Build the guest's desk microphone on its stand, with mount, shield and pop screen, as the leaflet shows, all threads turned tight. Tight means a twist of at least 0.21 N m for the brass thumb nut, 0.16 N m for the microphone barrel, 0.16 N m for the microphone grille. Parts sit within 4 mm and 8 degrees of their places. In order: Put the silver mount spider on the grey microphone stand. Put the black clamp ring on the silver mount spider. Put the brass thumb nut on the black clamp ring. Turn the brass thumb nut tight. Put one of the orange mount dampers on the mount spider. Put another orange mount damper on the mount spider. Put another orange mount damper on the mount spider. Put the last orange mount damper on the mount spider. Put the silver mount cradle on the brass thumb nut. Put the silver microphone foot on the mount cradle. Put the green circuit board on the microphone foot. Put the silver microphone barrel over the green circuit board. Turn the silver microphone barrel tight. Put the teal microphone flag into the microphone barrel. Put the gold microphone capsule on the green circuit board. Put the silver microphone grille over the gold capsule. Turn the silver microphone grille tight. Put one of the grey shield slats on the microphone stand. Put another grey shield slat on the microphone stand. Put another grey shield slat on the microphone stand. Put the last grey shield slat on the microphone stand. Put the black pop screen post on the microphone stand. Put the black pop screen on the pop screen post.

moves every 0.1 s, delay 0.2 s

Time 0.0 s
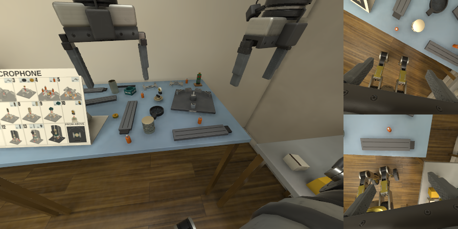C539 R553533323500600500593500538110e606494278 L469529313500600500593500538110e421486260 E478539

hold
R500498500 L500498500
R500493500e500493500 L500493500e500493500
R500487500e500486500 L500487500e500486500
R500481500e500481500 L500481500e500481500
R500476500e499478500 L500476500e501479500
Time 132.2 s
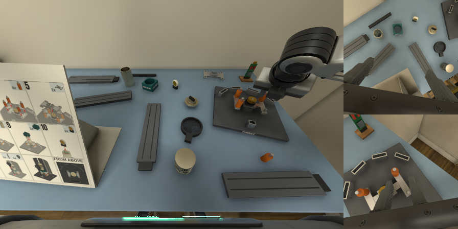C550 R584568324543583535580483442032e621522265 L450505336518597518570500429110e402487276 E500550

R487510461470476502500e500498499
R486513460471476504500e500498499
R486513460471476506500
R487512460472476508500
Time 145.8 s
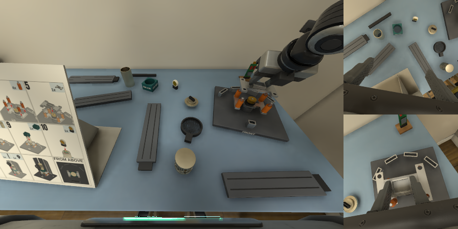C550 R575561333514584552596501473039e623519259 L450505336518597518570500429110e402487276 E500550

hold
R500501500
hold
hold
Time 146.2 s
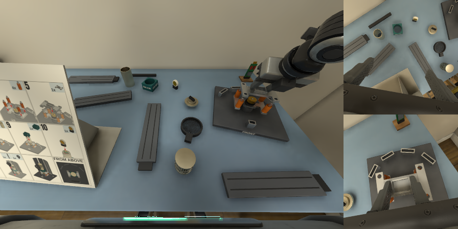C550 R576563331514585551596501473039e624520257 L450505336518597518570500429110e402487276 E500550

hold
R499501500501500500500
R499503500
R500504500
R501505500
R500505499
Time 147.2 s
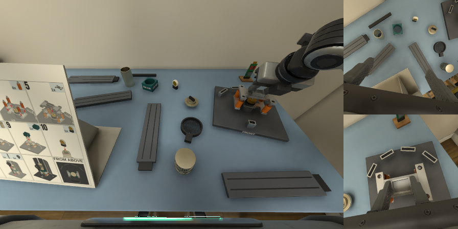C550 R575566330514584552596501473039e624521257 L450505336518597518570500429110e402487276 E500550

R500505500
R500504500
R500503500
R500503500
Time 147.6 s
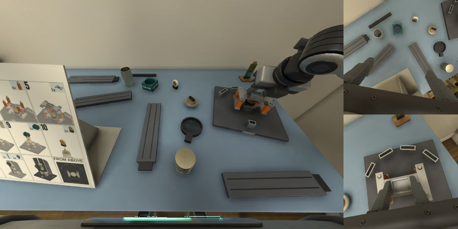C550 R575569331514584552596501473039e624522257 L450505336518597518570500429110e402487276 E500550

hold
hold
R500500500
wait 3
R500500500500500500514
hold
hold
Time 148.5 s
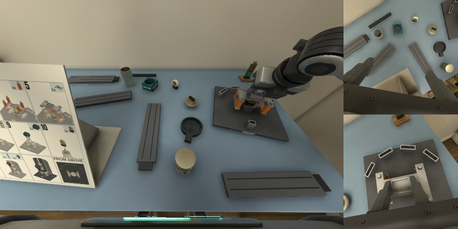C550 R575569331514584552596501473039e624522257 L450505336518597518570500429110e402487276 E500550

hold
hold
R500497499
R497493498
R491487498498500500500
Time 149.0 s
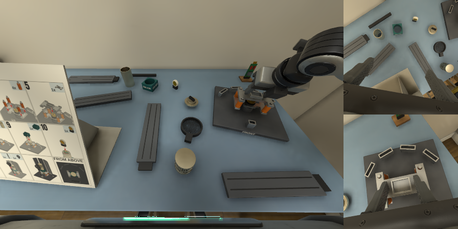C550 R575569331514584552596501473053e624522257 L450505336518597518570500429110e402487276 E500550

R482485500495499501500
R471487504491499502500
R462493507488499502532
R455500509487498502500e469483544
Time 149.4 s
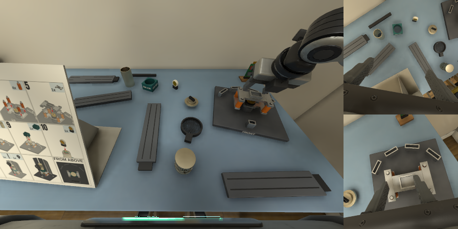C550 R570564330513587548596500473053e622520261 L450505336518597519570500429110e402487276 E500550

R453509510486498503500e466487542
R454516510486498503500
R454521510487498503500
R454522510487498504500
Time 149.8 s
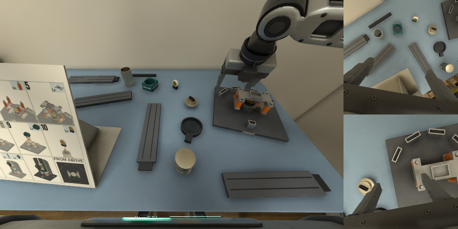C550 R550565334508595529597499476085e610513279 L450505336518597519570501429110e402487276 E500550

R455521510487498504500
R458519509488498503500
R464516507490499503500e465509520
R475512505493499503500e474505513
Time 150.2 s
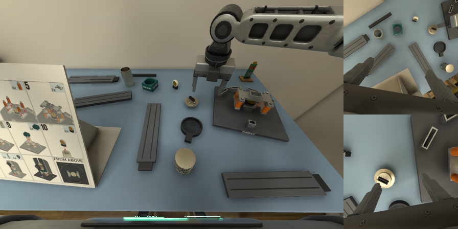C550 R530574339503600509598499479085e592516294 L450505336518597519570501429110e402487276 E500550

R485507503496499502500
R494503502
hold
hold
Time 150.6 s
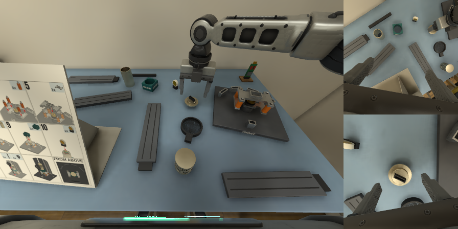C550 R520579340500600499598500480085e581519301 L450505336518597518570500429110e402487276 E500550

R500504500501503500500
R500508499501505500500
R501515499500505500500
R501520500500504500500
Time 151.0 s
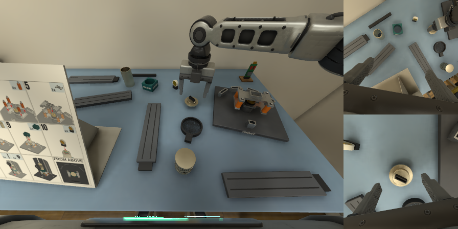C550 R520580341500600500597500477085e580519301 L450505336518597518570500429110e402487276 E500550

R500520500500503500500
R499516500
R500511500
R500507500
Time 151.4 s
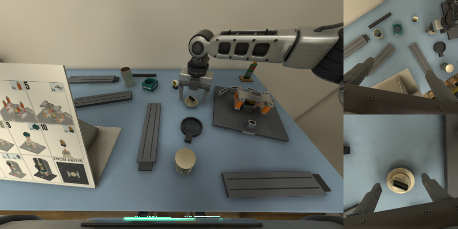C550 R520588340500600500596500472085e581523301 L450505336518597518570500429110e402487276 E500550

hold
hold
R500500500500500500470
hold
